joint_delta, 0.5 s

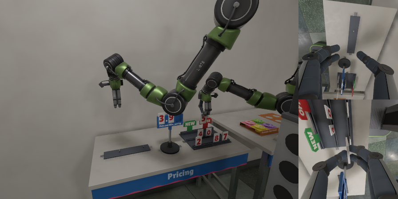R joints -50 6 106 -27 -83 -139, 413 101 978, -1 0 -100, -100 -9 1, 0, tips 0 -9 145, 12 8 147, -12 8 146. L joints 58 24 101 31 -97 139, 413 641 1090, 0 0 -100, 100 9 0, 38, tips 0 28 146, 12 -27 147, -12 -27 147. Torso joints 733. Base. Camera -411 598 1337, 95 -16 -27, -18 -98 -3

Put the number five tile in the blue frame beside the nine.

R445690385494394511500t500512494i500490495m500490495 L500499502500499500501t500500500i500499500m500500500 B500500500
